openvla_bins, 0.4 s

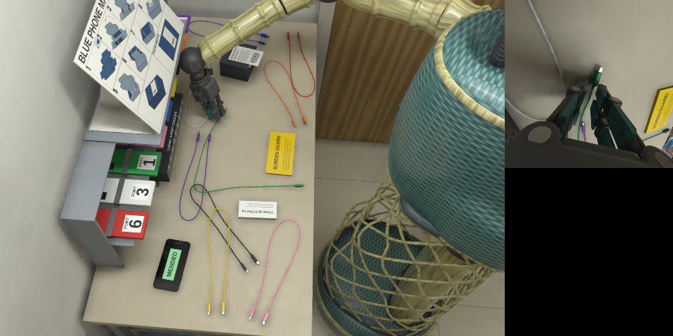R -128 -196 1720, 27 63 73, 84 22 -49, 18. Base. Camera 1396, 0 -52 -85

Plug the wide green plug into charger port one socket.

128 129 131 128 128 128 42 128 128 128
